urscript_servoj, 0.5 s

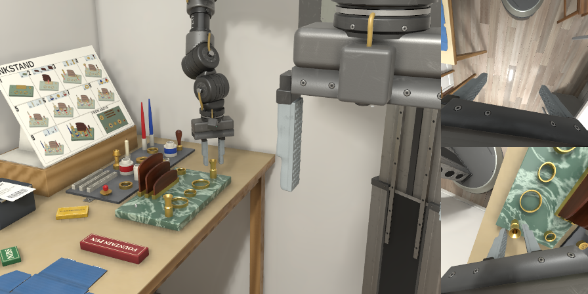R joints 5 85 -75 119 -24 -32 -149, 147 -490 876, 0 0 -100, 94 -33 0, 33. L joints 121 40 -127 85 -76 25 161, 569 395 1233, 0 0 -100, -50 87 -1, 110. Torso joints 921. Base. Camera 858 633 1398, -52 -79 -34, -83 55 -1
servoj([0.0827, 1.4891, -1.3085, 2.0846, -0.4108, -0.5557, -2.6029]) # right
rq_move(179) # right
servoj([2.1117, 0.6902, -2.2104, 1.4884, -1.3267, 0.4317, 2.8088]) # left
rq_move(0) # left
set_torso([0.921])
set_base([0.000, 0.000, 0.0000])

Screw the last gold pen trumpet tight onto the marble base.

servoj([0.0794, 1.4906, -1.3107, 2.0835, -0.4024, -0.5534, -2.6517]) # right
rq_move(216) # right
servoj([2.1121, 0.6908, -2.2102, 1.4894, -1.3268, 0.4314, 2.8092]) # left
set_base([0.000, 0.000, 0.0003])
